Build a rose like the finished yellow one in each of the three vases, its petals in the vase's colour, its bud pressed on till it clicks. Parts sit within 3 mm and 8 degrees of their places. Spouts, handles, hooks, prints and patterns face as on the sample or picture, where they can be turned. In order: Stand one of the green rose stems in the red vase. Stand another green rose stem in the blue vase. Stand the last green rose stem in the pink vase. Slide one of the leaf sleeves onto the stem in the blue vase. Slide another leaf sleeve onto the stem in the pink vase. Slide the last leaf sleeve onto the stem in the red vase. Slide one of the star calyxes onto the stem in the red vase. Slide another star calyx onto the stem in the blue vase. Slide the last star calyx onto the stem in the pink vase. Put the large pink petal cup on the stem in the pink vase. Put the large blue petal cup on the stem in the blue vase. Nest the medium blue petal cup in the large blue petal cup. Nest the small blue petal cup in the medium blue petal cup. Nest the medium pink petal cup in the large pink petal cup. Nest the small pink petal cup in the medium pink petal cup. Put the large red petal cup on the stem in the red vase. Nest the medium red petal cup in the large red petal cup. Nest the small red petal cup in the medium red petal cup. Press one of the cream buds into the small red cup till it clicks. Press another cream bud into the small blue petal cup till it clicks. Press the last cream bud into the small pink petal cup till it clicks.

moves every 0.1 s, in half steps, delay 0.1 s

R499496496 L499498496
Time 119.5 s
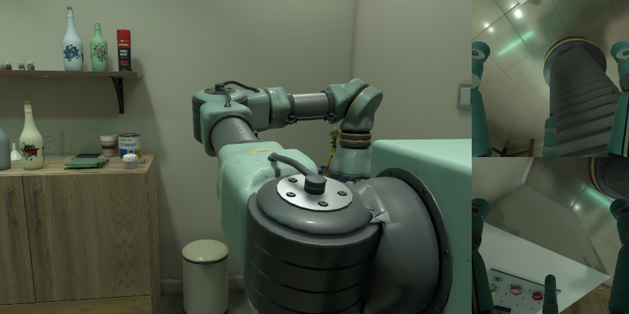C510 R665560428500600500401500487142t500418647i571541647m429541647e694482367 L560565430500600500599500514142t500582647i571459647m429459647e494511406

R499492496 L499494496
R499482498e498486505 L499484496e503488501
R499468498e498470507 L499468498e503472501
R497450499e498452507 L499450498e503454501
R497436497e498442505 L497436499e503442501
R497428497e495438504 L497428497e504436499
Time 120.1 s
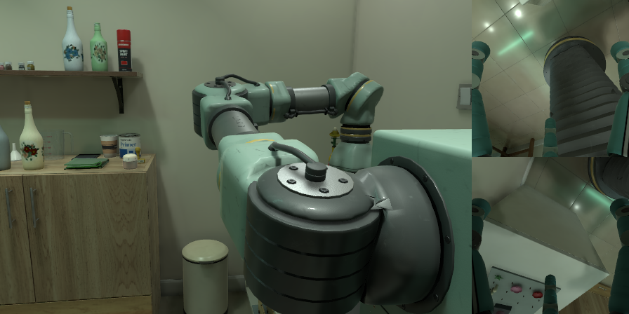C510 R665556428500600500401500487142t500418647i571541647m429541647e694478366 L561561430500600500599500514142t500582647i571459647m429459647e494507406

R499430496e495440504 L497430497e504438499
R499436498e495442504 L499436496e504442499
R499444496e498448507 L499446498e503448501
R499444498e498446507 L499444498e503448501
R499444496e498446507 L499446498e503448501
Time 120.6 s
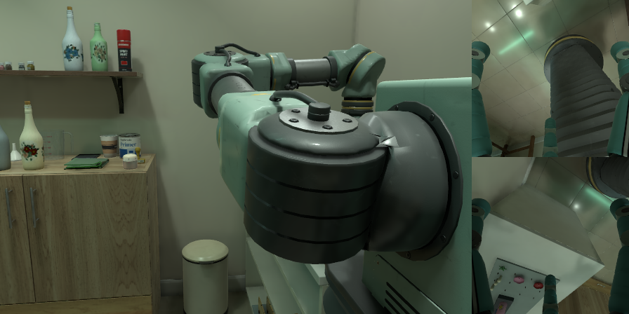C510 R665543428500600500401500487142t500418647i571541647m429541647e694466366 L560548430500600500599500514142t500582647i571459647m429459647e494494406

R499442496e498446507 L499442498e503446501
R497442497e498444507 L499442496e503446501
R497440497e498444507 L497440497e503444501
R497444497e498444507 L497444497e501446502
R499454496e500450511 L497456497e501456504
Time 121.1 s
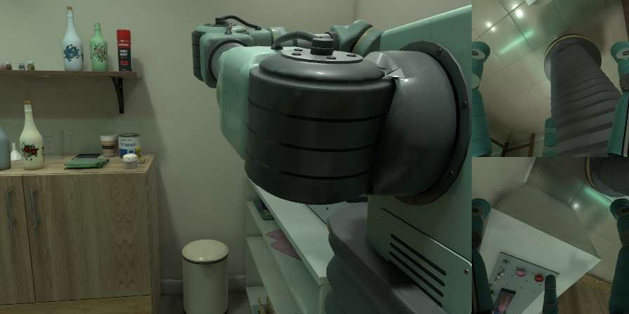C510 R665532428500600500401500487142t500418647i571541647m429541647e694455366 L561537430500600500599500514142t500582647i571459647m429459647e495483406

L499472496
R499486498
hold
hold
hold
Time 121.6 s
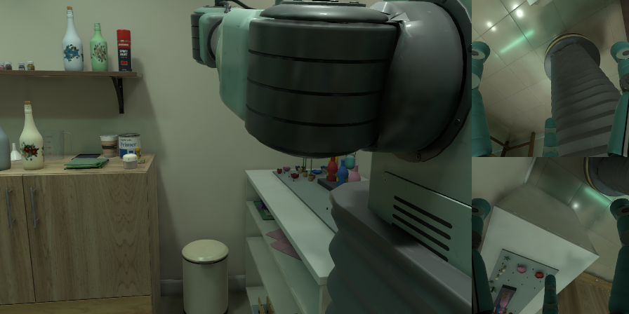C510 R665527428500600500401500487142t500418647i571541647m429541647e694449367 L561532430500600500599500514142t500582647i571459647m429459647e494478406

hold
L497496497
hold
B500503497
B501507494
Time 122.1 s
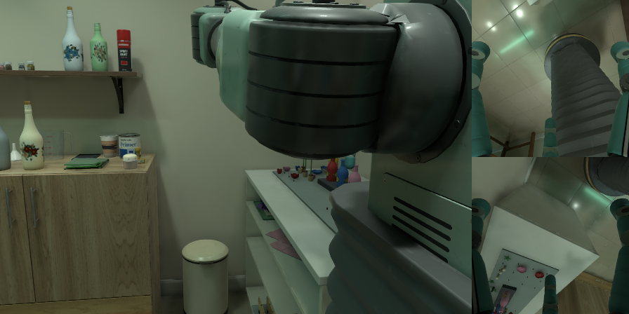C510 R665527428500600500401500487142t500418647i571541647m429541647e694449367 L560531430500600500599500514142t500582647i571459647m429459647e494477406

B501511490
B502515487
B502520482
B503524478
B503528475
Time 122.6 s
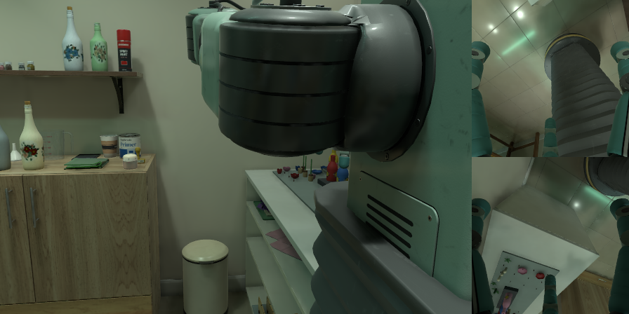C510 R662527423500600500400500491142t500418647i571541647m429541647e690449362 L558531430500600500600500509142t500582647i571459647m429459647e491478409

B504532472
B505536468
B505539464
B506542461
B506546458
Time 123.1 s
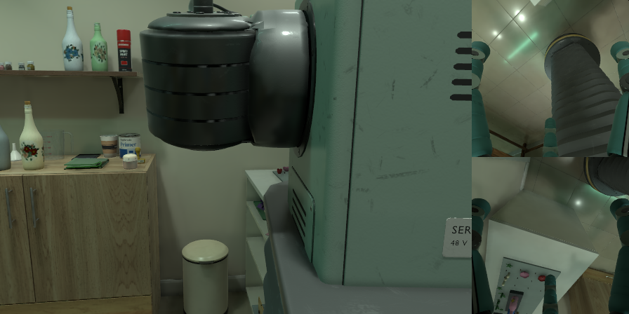C510 R656527413500600500400500502142t500418647i571541647m429541647e677449350 L553531431500600500600500498142t500582647i571459647m429459647e485478417

B507550455
B507554452
B508557450
B509559447
B510562444
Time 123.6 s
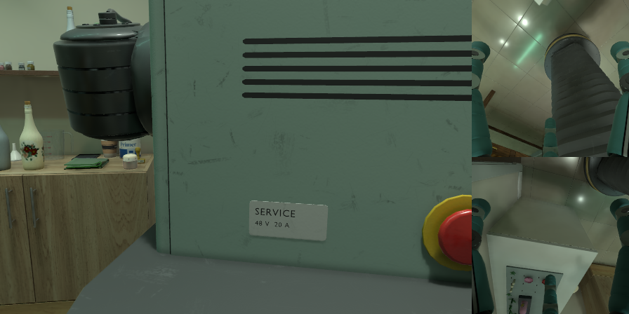C510 R644527399500600500402500518142t500418647i571541647m429541647e655449333 L546531433500600500598500482142t500582647i571459647m429459647e476477430

B510565441
B510567439
B511569437
B512571436
B512574434
